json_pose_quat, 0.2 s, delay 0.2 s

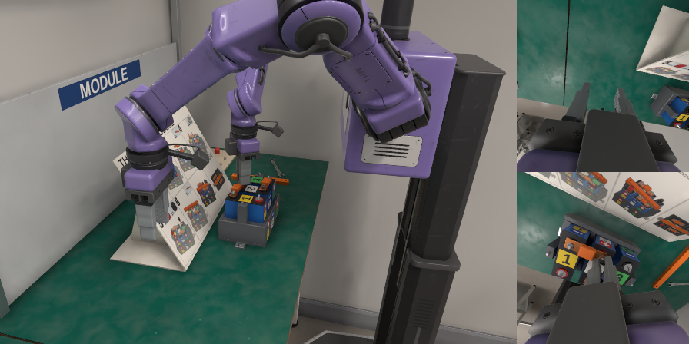R 369 -25 937, 0 0 -100, 51 -86 0, 9. L 466 337 1013, 0 0 -100, -3 -100 0, 46. Base. Camera 195 943 1435, 12 -89 -44, -99 -15 3
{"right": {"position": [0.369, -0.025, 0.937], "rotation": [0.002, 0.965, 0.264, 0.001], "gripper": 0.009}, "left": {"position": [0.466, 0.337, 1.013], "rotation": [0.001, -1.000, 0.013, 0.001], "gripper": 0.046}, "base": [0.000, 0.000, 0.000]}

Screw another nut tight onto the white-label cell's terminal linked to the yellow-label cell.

{"right": {"position": [0.370, -0.027, 0.936], "rotation": [0.002, 0.947, 0.320, 0.003], "gripper": 0.013}, "left": {"position": [0.467, 0.337, 1.013]}}
